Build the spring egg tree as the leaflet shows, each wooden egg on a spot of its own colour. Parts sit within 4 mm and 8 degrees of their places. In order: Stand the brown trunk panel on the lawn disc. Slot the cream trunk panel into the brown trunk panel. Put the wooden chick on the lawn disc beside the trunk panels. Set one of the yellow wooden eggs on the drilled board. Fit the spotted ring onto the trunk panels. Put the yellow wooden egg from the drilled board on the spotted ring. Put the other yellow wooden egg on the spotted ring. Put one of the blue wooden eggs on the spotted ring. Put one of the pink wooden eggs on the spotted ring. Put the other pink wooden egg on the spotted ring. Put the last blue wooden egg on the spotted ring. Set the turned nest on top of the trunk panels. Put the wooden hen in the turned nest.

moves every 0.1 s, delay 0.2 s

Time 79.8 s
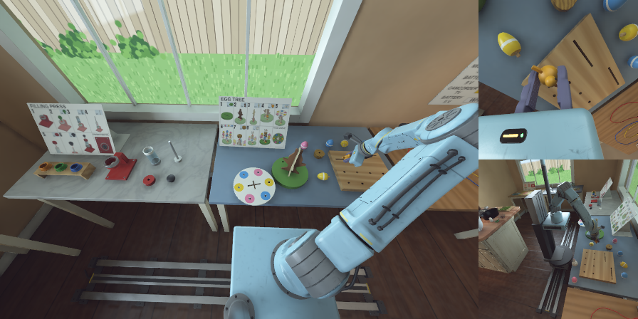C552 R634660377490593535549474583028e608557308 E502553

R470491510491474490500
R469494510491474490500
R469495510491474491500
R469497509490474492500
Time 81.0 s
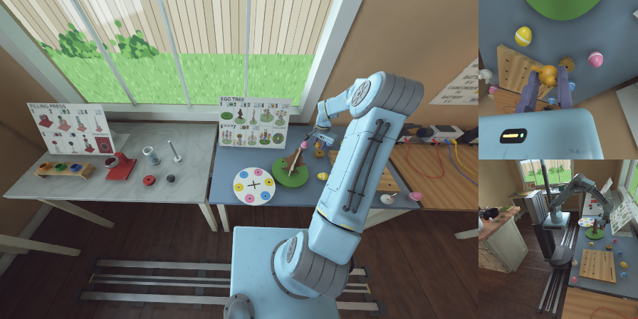C552 R593654388509599491434513574028e576554330 E502553

R469509507486475502500
R469512506485475502500
R470514505485475503500
R471515504485475505500
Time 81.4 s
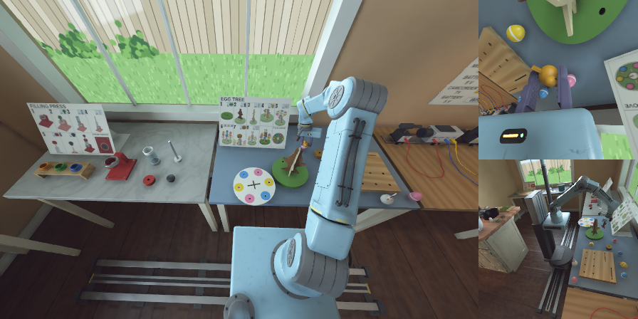C552 R579657392516596476411524538028e568561339 E502553

R472517503485476505500
R474519501485477506500
R476521499484477507500
R481524497484478508500
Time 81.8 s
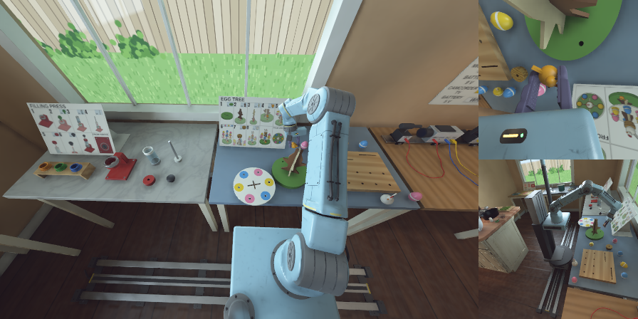C552 R567664394522589461403523496028e560571347 E502553

R485525494485480508500
R491524491488486506500
R498520491493492504500
R501512494497496502500
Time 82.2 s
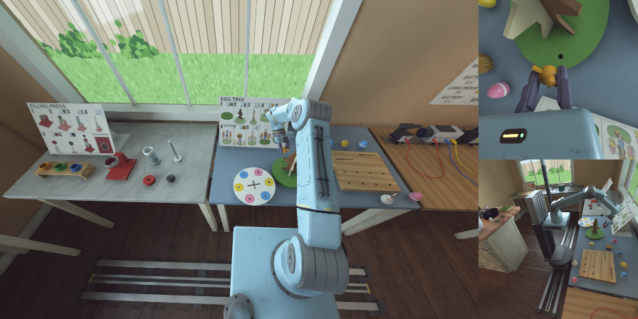C552 R558674392528581449409506460028e553584354 E502553

R501504498
hold
hold
hold
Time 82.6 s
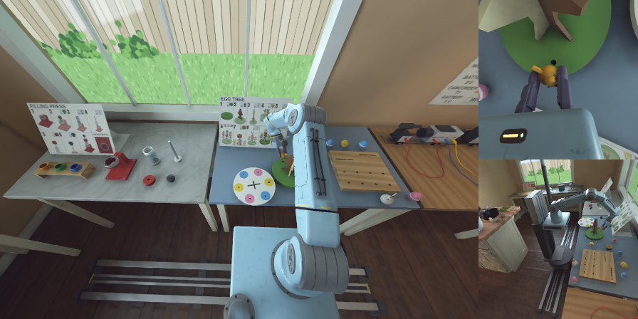C552 R557680390529579446412500453028e553588355 E502553

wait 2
R503503491500502500500e509498499
R505506484500503500500
R504506487
R501504496
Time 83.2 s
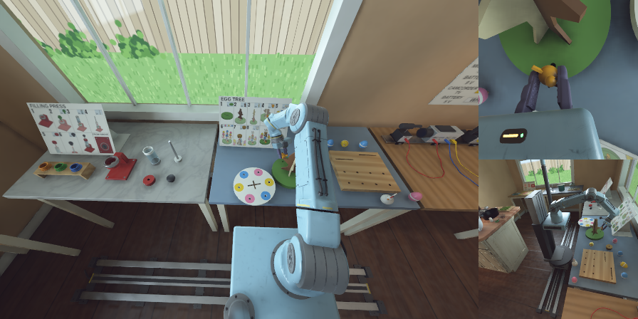C552 R558681387528579445411500454028e554588355 E502553

R500504500
R500504500
R500505500
R500506500
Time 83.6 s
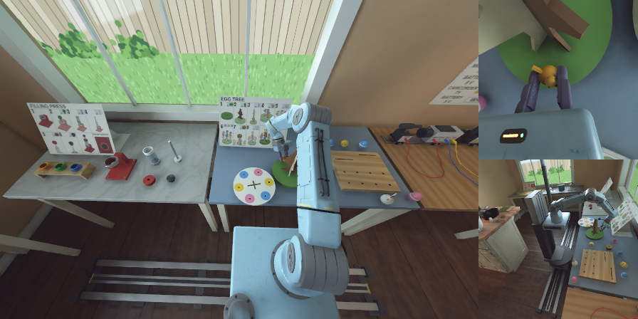C552 R558683385527579445411500455028e556587355 E502553

R500507500
R500506500
hold
hold
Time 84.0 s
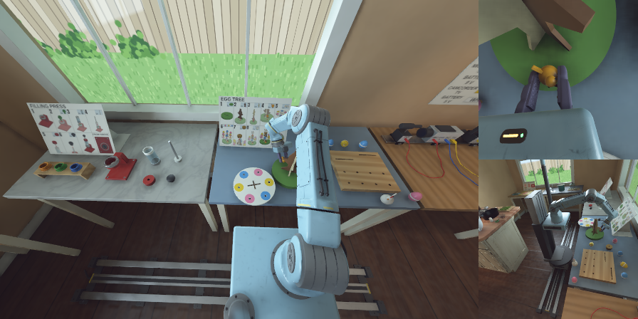C552 R558686385528579445411500455028e556589355 E502553

hold
R500500500500500500512
hold
hold
hold
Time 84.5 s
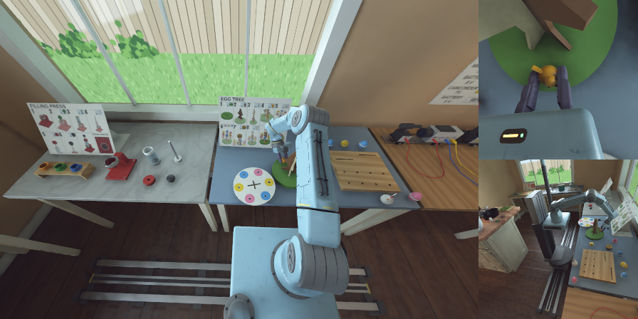C552 R559686385528579445411500455031e556590356 E502553

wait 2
R499500500
R498498499
R498488499
R501476501
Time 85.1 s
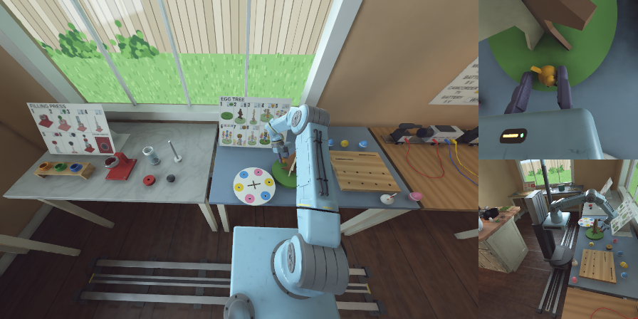C552 R558686385528579445411500455041e556590356 E502553

R510469506500496500500
R519466512500492501511
R526464514501490501500
R531462512502488501500
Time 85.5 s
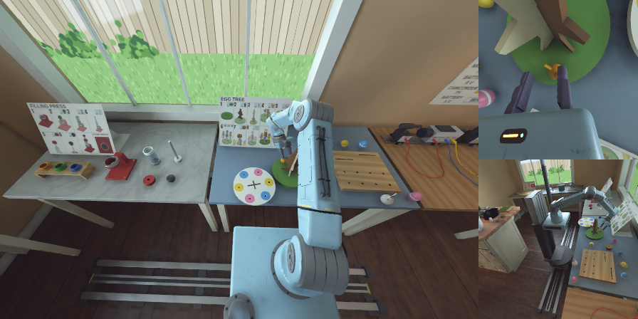C552 R561676387530579447413500451041e556583353 E502553

R534462507502487500500
R537462502502487500500
R539464497503488500500e518469479
R539468492504487499500e519468476
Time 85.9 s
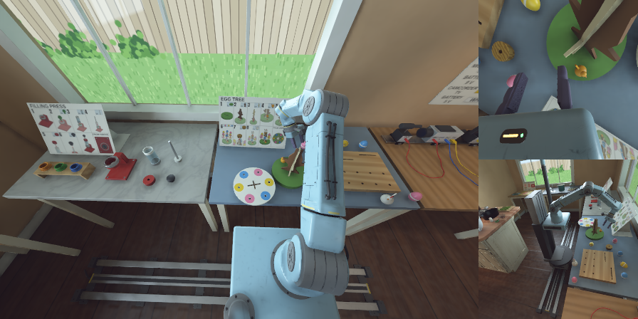C552 R575659391538581455423501436052e559573348 E502553

R541474485504487499500
R541481479504487499500
R538495472505487499500
R533509468505486499500
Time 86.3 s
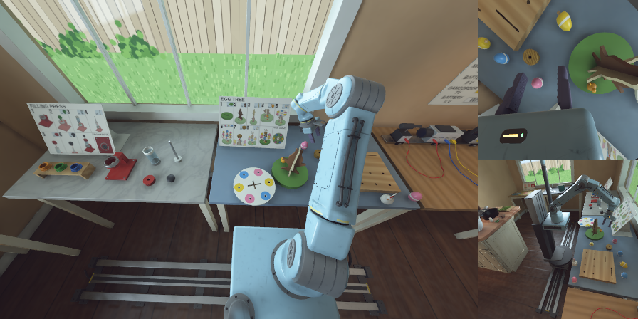C552 R593646386547583468437506422052e567559338 E502553

R526522467505486500500
R519532469506487500500
R511539472505487501500e513501495
R505542475505487501500e512508502
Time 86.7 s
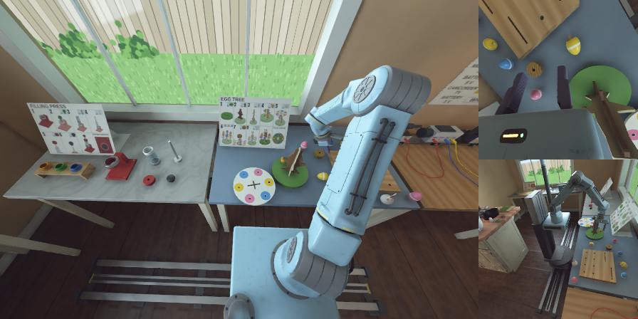C552 R606652372552584485455513412052e574549326 E502553

R501545477505487502500
R497545480504487502500
R496541483502489502500
R496533488502492502500
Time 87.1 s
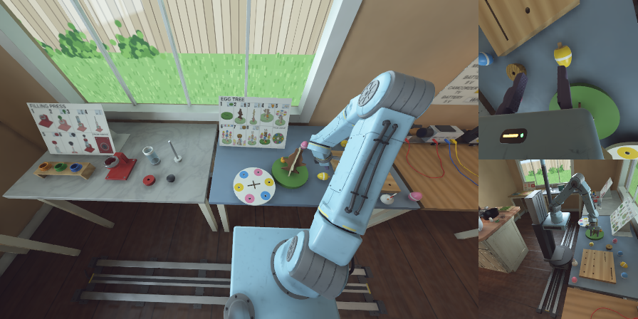C552 R608671361552585502473519406052e579552327 E502553

R498518495502496501500
Re500504504
hold
hold
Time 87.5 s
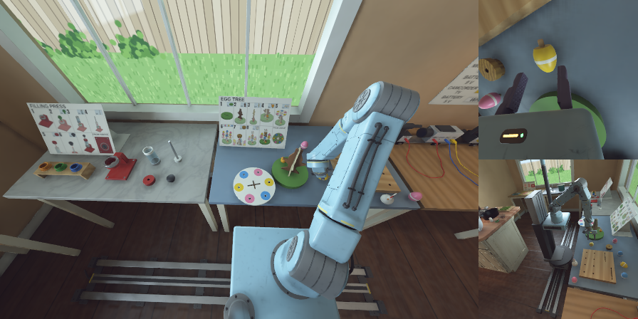C552 R607683357549586509482520404052e583560332 E502553

R501500500
hold
hold
R506509500
R512519501
